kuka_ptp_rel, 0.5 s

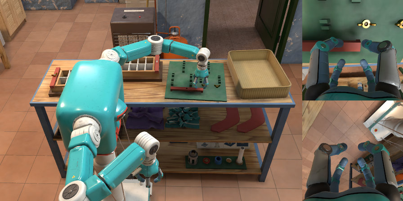R joints 22 97 1 129 109 -101 -43, 298 -402 212, 0 0 -100, 0 100 0, 34, tips 0 -24 123, 24 0 123, 0 24 123, -24 0 123. L joints 70 59 -65 66 -93 86 62, 564 403 65, -1 0 -100, 76 66 0, 52, tips 0 33 123, 33 0 123, 0 -33 124, -33 0 123. Torso joints 416. Base. Camera 381 -1106 1240, -6 75 -65, 100 5 -4

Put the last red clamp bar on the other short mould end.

R: GRIP(34.5)
L: PTP_REL {A1 -3.75, A2 6.62, A3 0.78, A4 12.76, A5 0.49, A6 -1.45, A7 5.72}
